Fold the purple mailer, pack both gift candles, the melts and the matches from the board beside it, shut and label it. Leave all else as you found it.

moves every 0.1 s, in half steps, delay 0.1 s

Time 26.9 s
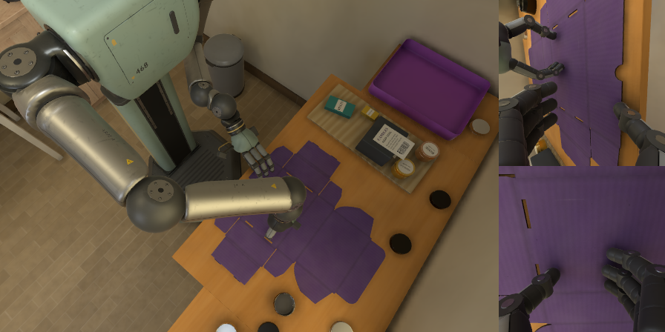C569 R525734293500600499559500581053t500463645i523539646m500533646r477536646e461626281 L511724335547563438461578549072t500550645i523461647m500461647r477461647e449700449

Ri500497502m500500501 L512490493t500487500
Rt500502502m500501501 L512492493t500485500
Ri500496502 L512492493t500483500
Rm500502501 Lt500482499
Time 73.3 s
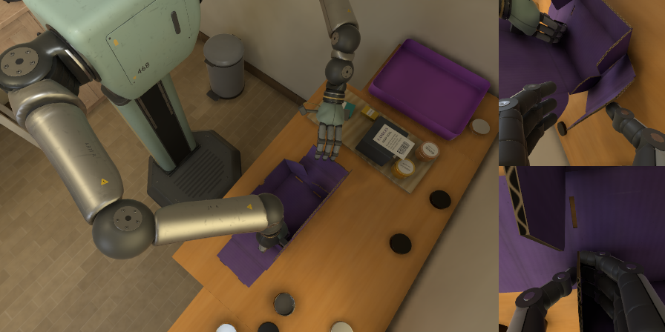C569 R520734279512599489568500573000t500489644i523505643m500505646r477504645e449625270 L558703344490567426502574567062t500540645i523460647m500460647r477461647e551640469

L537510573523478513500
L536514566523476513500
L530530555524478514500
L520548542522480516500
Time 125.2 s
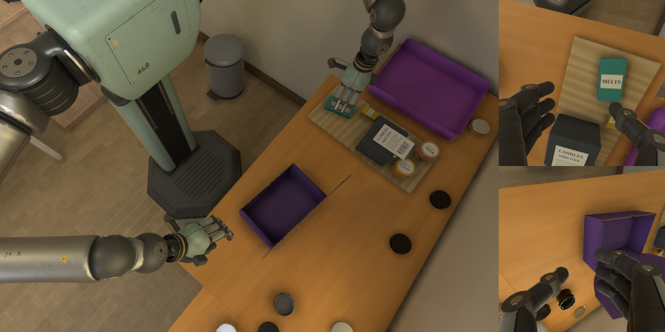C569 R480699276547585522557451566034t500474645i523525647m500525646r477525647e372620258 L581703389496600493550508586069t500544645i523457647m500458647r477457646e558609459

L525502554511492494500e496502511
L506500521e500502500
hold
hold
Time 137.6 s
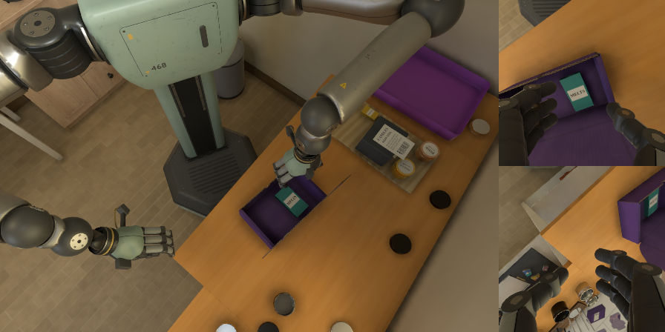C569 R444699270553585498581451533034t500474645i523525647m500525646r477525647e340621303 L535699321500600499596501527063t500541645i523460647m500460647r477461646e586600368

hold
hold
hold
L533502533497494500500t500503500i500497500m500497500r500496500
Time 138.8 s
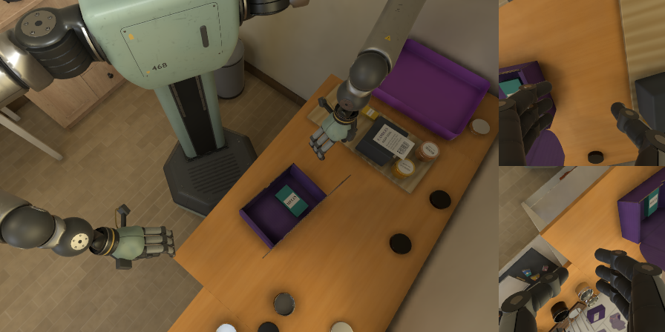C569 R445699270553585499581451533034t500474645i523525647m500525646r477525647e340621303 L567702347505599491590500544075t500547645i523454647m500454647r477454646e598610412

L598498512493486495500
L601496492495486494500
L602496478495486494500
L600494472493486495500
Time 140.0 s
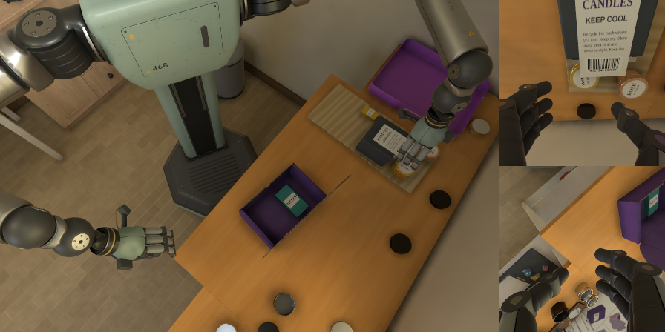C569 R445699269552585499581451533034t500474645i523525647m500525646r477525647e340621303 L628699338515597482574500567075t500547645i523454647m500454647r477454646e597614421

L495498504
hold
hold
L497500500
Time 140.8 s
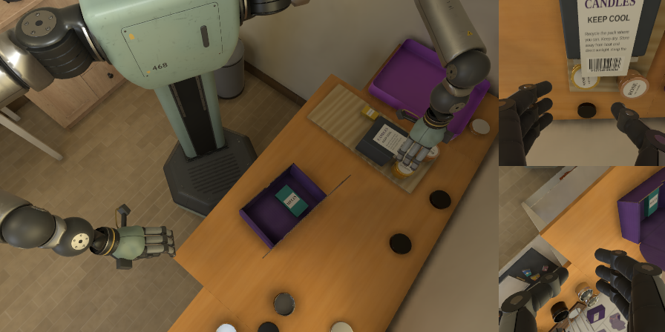C569 R445699270553585498581451533034t500474645i523525647m500525646r477525647e340621303 L627700338516597482574500567075t500547645i523454647m500454647r477454646e597614421

L514528492504502502500
L526562485507502505500
L522580486507502505500
L511578494502502503500
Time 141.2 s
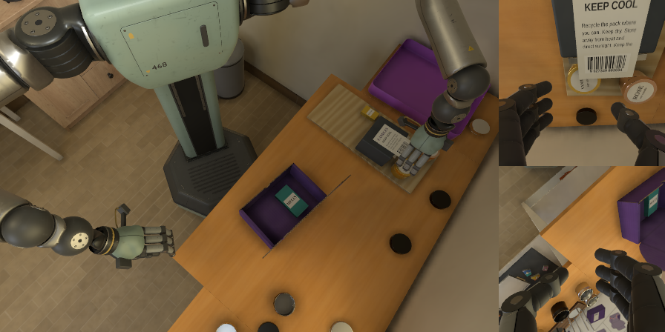C569 R445699270553585498581451533034t500474645i523525647m500525646r477525647e340621303 L630709335514598485575500566075t500547645i523454647m500454647r477454646e598613414

L501568502
L498556507
L495542507e501522489
L495532504e501524492
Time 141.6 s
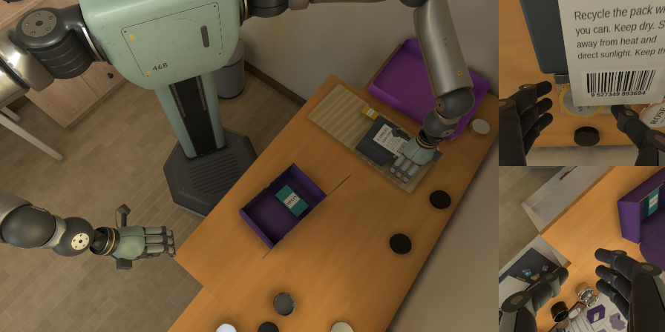C569 R445699270553585498581451533034t500474645i523525647m500525646r477525647e340621303 L631723335512598486575500566075t500547645i523454647m500454647r477454646e598617408

L498516501
L498504501
hold
hold
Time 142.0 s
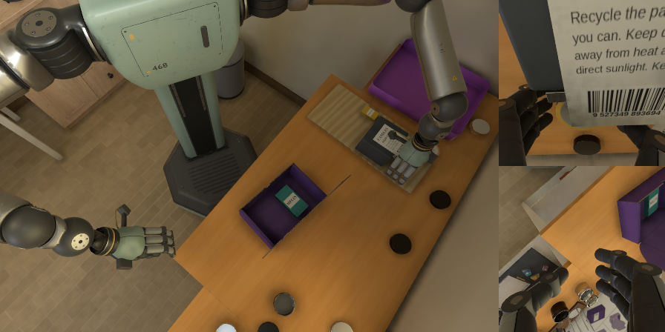C569 R445699270553585498581451533034t500474645i523525647m500525646r477525647e340621303 L631727335512598485575500566075t500547645i523454647m500454647r477454646e598620408

hold
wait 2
L498496501
hold
L498496501
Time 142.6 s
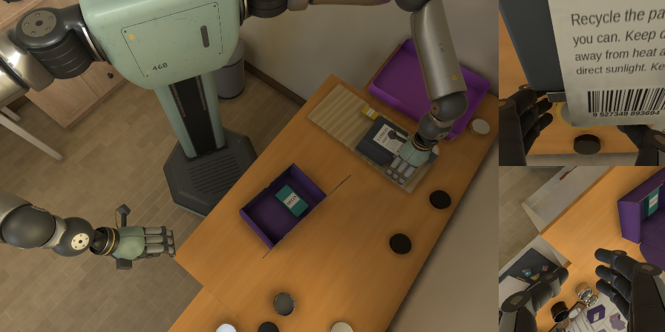C569 R445699270553585498581451533034t500474645i523525647m500525646r477525647e340621303 L631727335512598485575500566075t500547645i523454647m500454647r477454646e598620408

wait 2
Lt500496500i500503500m500503500r500504500
Lt500495500i500504500m500505500r500505500
Lt500495500i500505500r500505500
Lt500495500i500505500m500505500r500505500
Lt500495500i500505500m500505500r500505500
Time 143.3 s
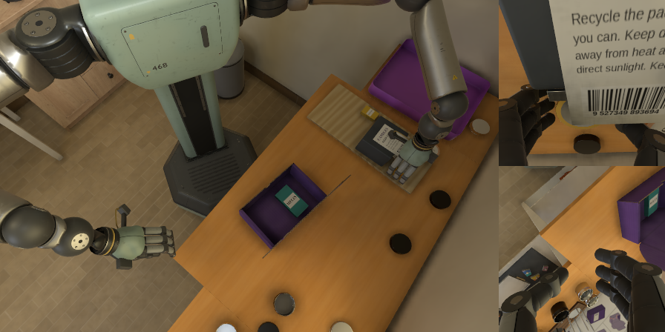C569 R445699270553585498581451533034t500474645i523525647m500525646r477525647e340621303 L631726335512598485575500566068t500543645i523457647m500458647r477458646e598620408

Lt500495500i500505500m500505500r500505500
Lt500495500i500505500m500505500r500505500
Lt500501500i500505500m500501500r500505500
Lt500501500i500505500r500505500
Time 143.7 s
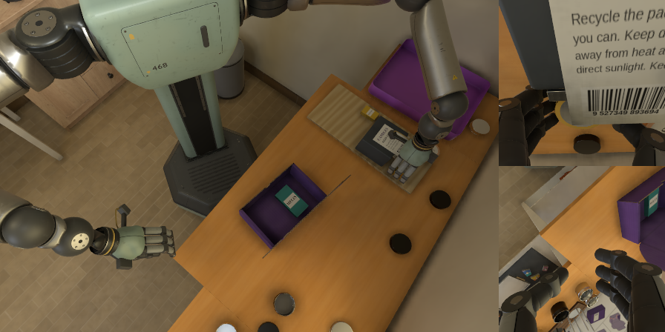C569 R445699270553585498581451533034t500474645i523525647m500525646r477525647e340621303 L631726335512598485575500566060t500540645i523463647m500462647r477464647e598620408

Li500505500r500505500
Li500506500r500505500
Li500506500r500505500
Li500502500r500505500
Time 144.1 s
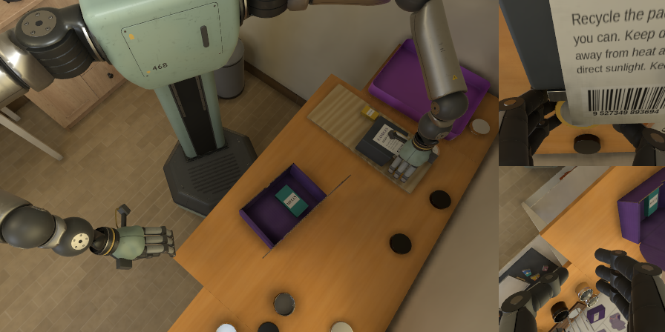C569 R445699270553585498581451533034t500474645i523525647m500525646r477525647e340621303 L631726335512598485575500566061t500541645i523469647m500462647r477469647e598620408

Li500500499r500505500
Lr500505500
Lt500499500i500502500r500501500
Lt500492499i500506499m500504499r500502499
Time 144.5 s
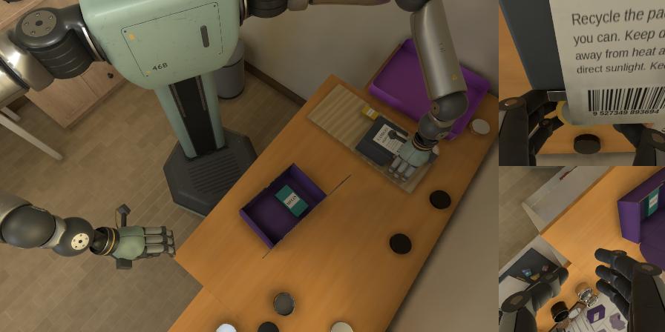C569 R445699270553585498581451533034t500474645i523525647m500525646r477525647e340621303 L631726335512598485575500566061t500541645i523469647m500462647r477474647e598620408

Lt500485498i500509499m500507499r500505498
Lt500481497i500510498m500509499r500508498
Li500510498
L502492499t500482497i500512498m500510499r500509498
L505484493
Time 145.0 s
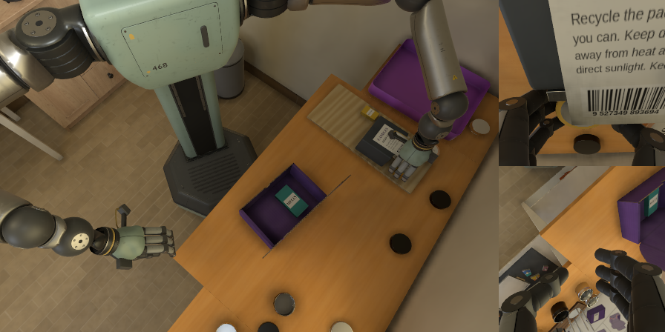C569 R445699270553585498581451533034t500474645i523525647m500525646r477525647e340621303 L631726335512598485575500566057t500539645i523471647m500464646r477475646e598620408

L509472485
L511464479t500482496
L511444481
L504414492
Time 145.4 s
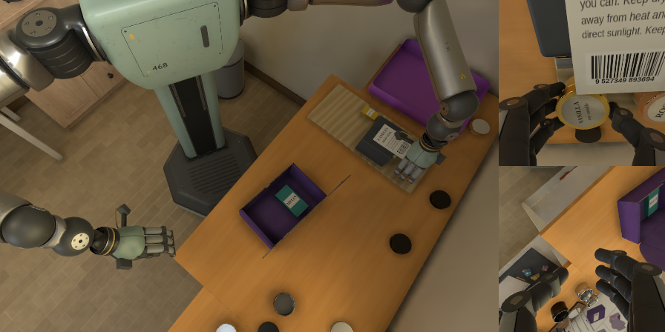C569 R445699270553585498581451533034t500474645i523525647m500525646r477525647e340621303 L633720332512598485575500566057t500539645i523471647m500464646r477475646e598619406

L485400504
L461410515
L434438523
L411474532
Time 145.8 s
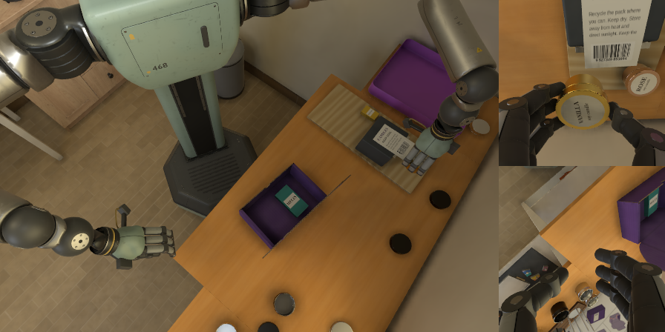C569 R445699270553585498581451533034t500474645i523525647m500525646r477525647e340621303 L628701333513598485575500566057t500539645i523471647m500464646r477475646e598614411

L397498537
L393504538
L393504538
L393504538500498500500
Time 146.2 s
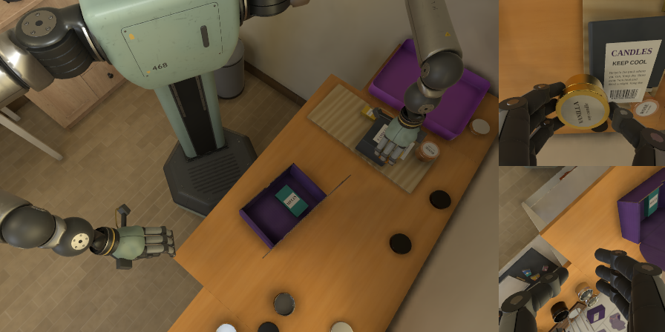C569 R445699270553585499581451533034t500474645i523525647m500525646r477525647e340621303 L607701341513598485575500566057t500539645i523471647m500464646r477475646e597616422

L393504538
L394502537
L394502527
Re500500497 L392504511498500501500e508482455
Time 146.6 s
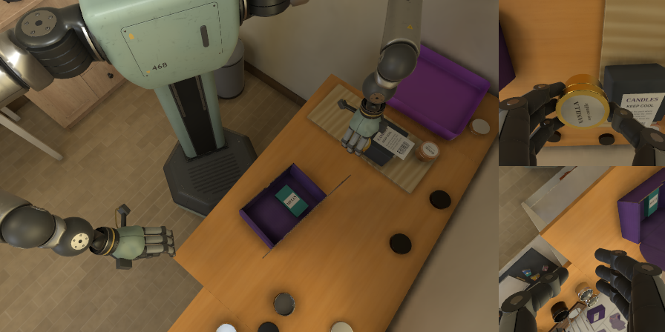C569 R445699270553585498581451533034t500474645i523525647m500525646r477525647e340621303 L584702348514598485575499567057t500539645i523471647m500464646r477475646e596618427

L400502479e509468411
L409500449500500500500
L419500429
L424500420e481464352
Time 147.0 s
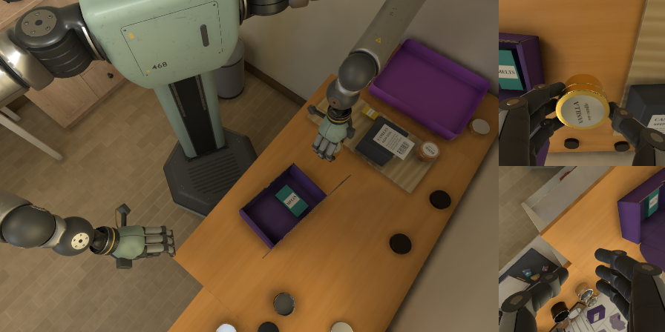C569 R445699270553585498581451533034t500474645i523525647m500525646r477525647e340621303 L563702341515598484575500566057t500539645i523471647m500464646r477475646e598612409

L427500417e466456356
L429496416497500500500e452466365
L429498419e445478378
L430498417e437474387
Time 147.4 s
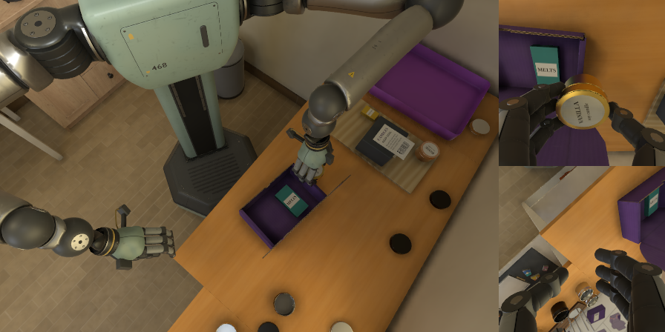C569 R445699270553585499581451533034t500474645i523525647m500525646r477525647e340621303 L547703323515598484574500567057t500539645i523471647m500464646r477475646e592604378

L431498415e431474396
L431498415499498498500e430488405
L430498417e427500413
L429498419497500500500e427504423
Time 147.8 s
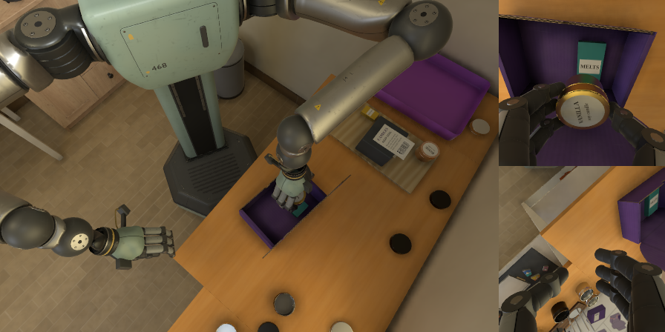C569 R445699270553585499581451533034t500474645i523525647m500525646r477525647e340621303 L532703304515598484574499567057t500539645i523471647m500464646r477475646e577600355

L446500438e441504444
L475498471e473504475
hold
hold
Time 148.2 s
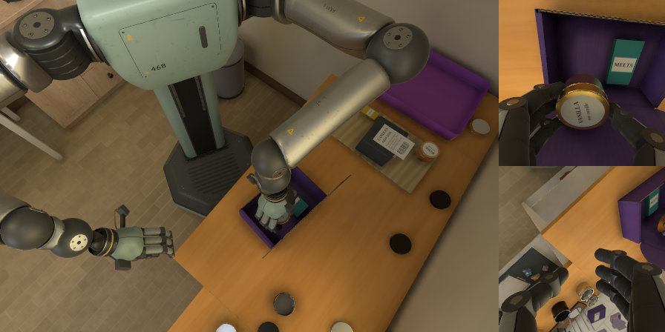C569 R444699269553585499581451533034t500474645i523525647m500525646r477525647e340621303 L522703293515597484574500567057t500539645i523471647m500464646r477475646e565600342

hold
hold
hold
L502500503
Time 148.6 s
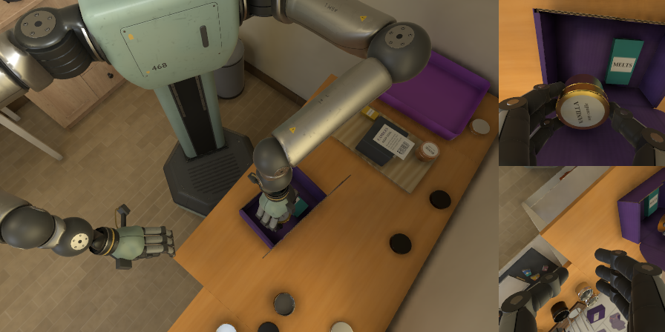C569 R445699270553585499581451533034t500474645i523525647m500525646r477525647e340621303 L523703293515597483574500567057t500539645i523471647m500464646r477475646e566601343

hold
hold
hold
hold
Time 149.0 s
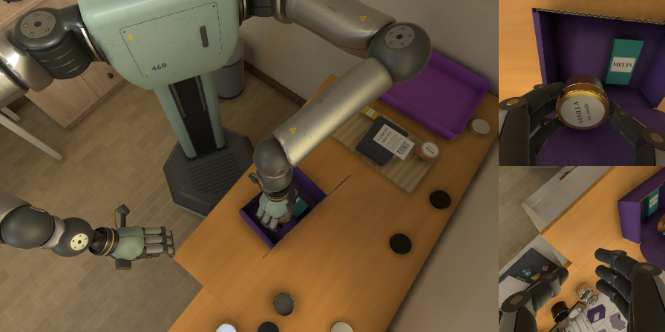C569 R445699270553585499581451533034t500474645i523525647m500525646r477525647e340621303 L523703293515597483574500567057t500539645i523471647m500464646r477475646e566601343

L509532495500506500500
L518568491500510500500
L517584492
L509580498e492548486
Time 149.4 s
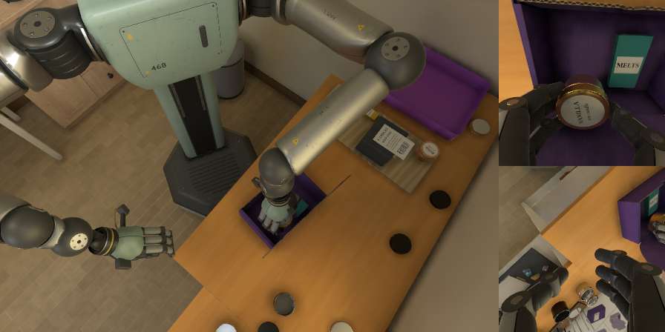C569 R444699270553585499581451533034t500474645i523525647m500525646r477525647e340621303 L525713292515597483577500564057t500539645i523471647m500464646r477475646e567606342

L502564503
L500544503
L500530503
L501520504
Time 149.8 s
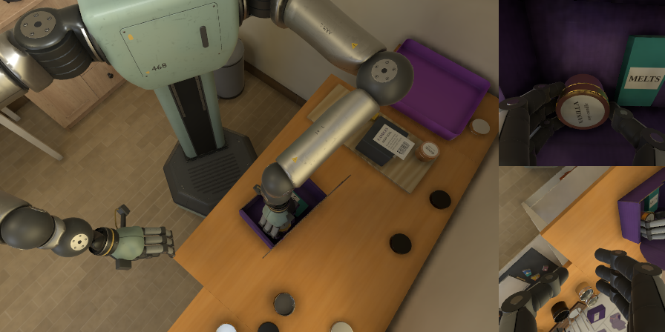C569 R445699269553585499581451533034t500474645i523525647m500525646r477525647e340621303 L525726291514597483577500564057t500539645i523471647m500464646r477475646e565614340

L502510503
hold
hold
Lt500486498i500509498m500508499r500506499
Lt500495500i500503500m500503500r500502500
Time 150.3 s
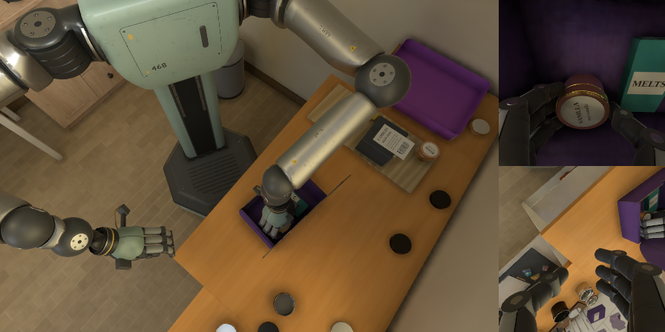C569 R445699270553585499581451533034t500474645i523525647m500525646r477525647e340621303 L526728291514597483577500564057t500539645i523471647m500464646r477475646e565616340

Lt500501500i500499500m500499500r500499500
hold
L500500503i500499500m500499500r500499500
Lt500501500i500499500m500499500r500499500
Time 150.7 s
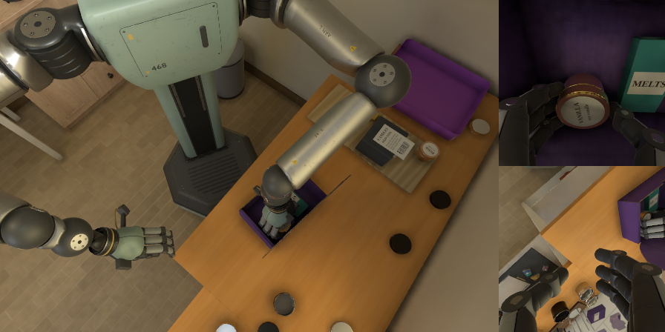C569 R445699269553585499581451533034t500474645i523525647m500525646r477525647e340621303 L526728291514597483577500564060t500541645i523469647m500463647r477474647e565617340

Lt500502500i500497500m500497500r500497500
Lt500507500i500491500m500494500r500490500
Lt500509500i500488500m500493500r500486500
Lt500506500m500496500r500487500
Lt500501500m500499500
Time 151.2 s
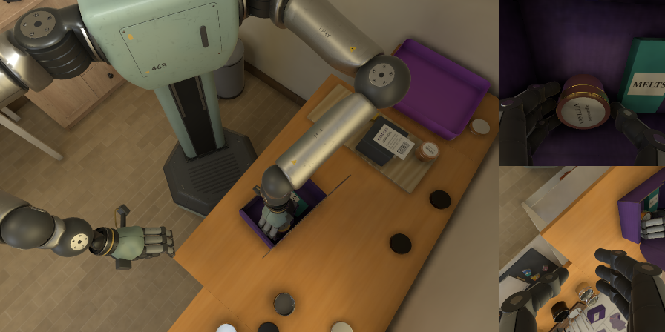C569 R445699270553585499581451533034t500474645i523525647m500525646r477525647e340621303 L525728291514597483577500564070t500546645i523462647m500458647r477465647e565617340

Lt500498500
L501492504t500497500
L496454508t500497500
L491412515e505444509
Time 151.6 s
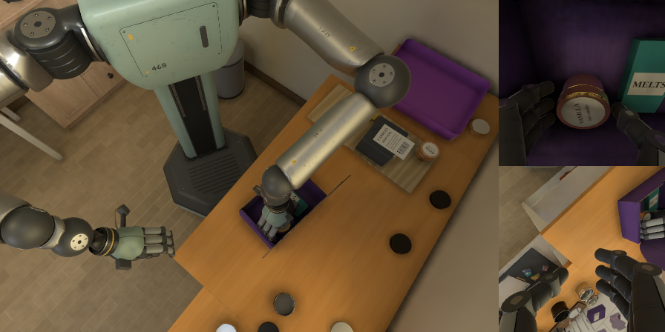C569 R445699269553585499581451533034t500474645i523525647m500525646r477525647e340621303 L525728291514597483577500564073t500547645i523457647m500457647r477458647e565616340

L490392520e507428515
L497396528
L524426547
L552460566502498503500
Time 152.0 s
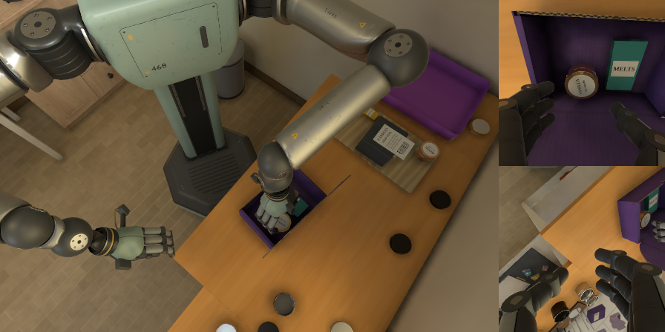C569 R444699270553585499581451533034t500474645i523525647m500525646r477525647e340621303 L524707295514597482577500564071t500545645i523457647m500457647r477458647e568603344

L569484578502496503500
L574496582503496500500e562496579
L574500584503496500500e561502587
L571498581502496503500e556508598
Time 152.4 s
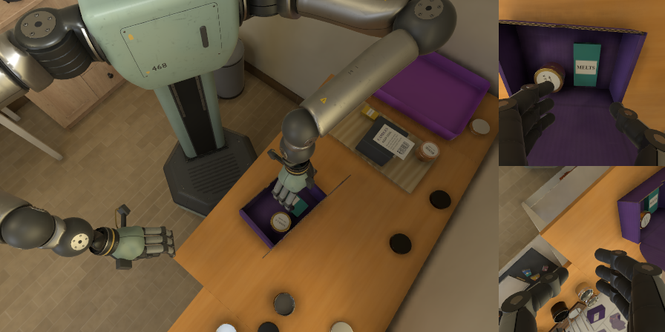C569 R445699270553585499581451533034t500474645i523525647m500525646r477525647e340621303 L537702311514598484576500565071t500545645i523457647m500457647r477457647e581600360

L573500583
L573500583503496500500
L573500583503496500500
L573500580502496503500
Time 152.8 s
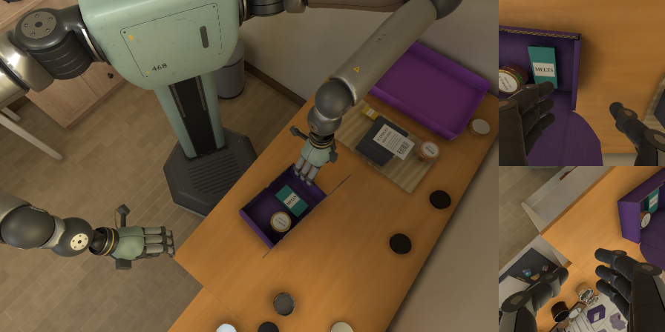C569 R445699270553585499581451533034t500474645i523525647m500525646r477525647e340622303 L553702329513598485574501567071t500545645i523457647m500457647r477457647e593603385

L576500580
L576500575503496500500e507536626
L584500561503496500500e498538614
L596498544503496500500e490538594
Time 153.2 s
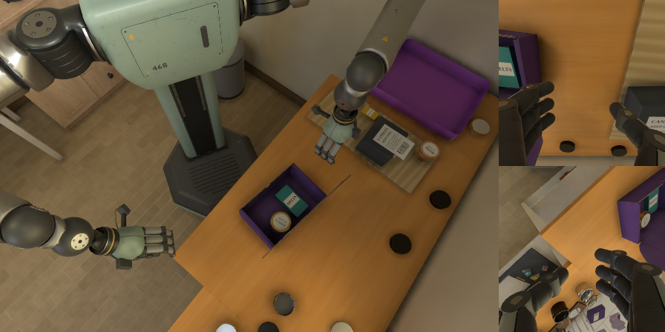C569 R445699270553585498581451533034t500474645i523525647m500525646r477525647e340622303 L570702346511598487572501569071t500545645i523457647m500457647r477457647e598611414

L602496527503496500500
L607494510503496500500
L608494502501496502500
L608494502501496502500
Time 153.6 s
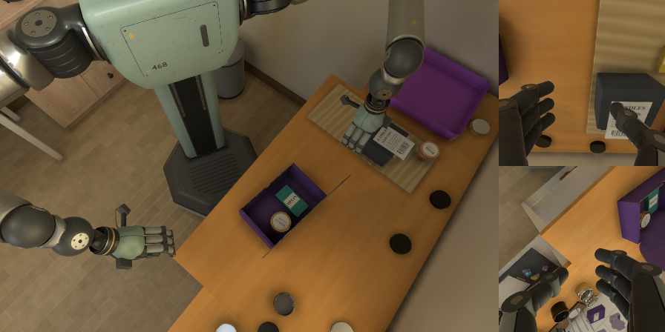C569 R445699270553585498581451533034t500474645i523525647m500525646r477525647e340621303 L592702352510599489570501571071t500545645i523457647m500457647r477457647e595618430

L608494502503496500500
L607494500
L607494500502496499500
L610492500502496499500
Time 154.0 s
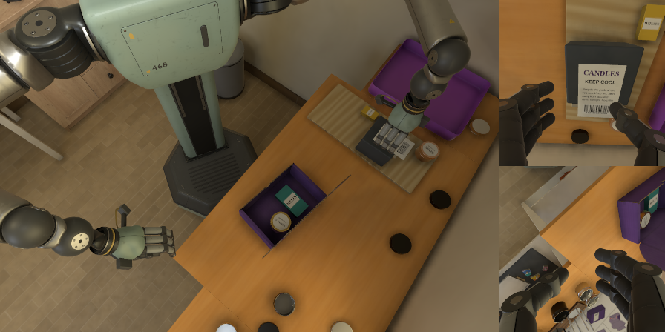C569 R445699270553585498581451533034t500474645i523525647m500525646r477525647e340621303 L615701352509599491569501573071t500545645i523457647m500457647r477457647e596617429

L607492497502496499500e507476451
L607492500503496500500e507468441
L608490502500496500500
L601492502500496500500
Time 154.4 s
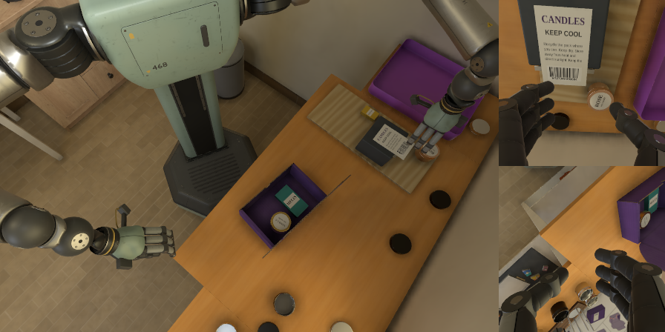C569 R445699270553585498581451533034t500474645i523525647m500525646r477525647e340621303 L639700352508599493566500575071t500545645i523457647m500457647r477457647e597613419

L562496502
hold
hold
L495494504
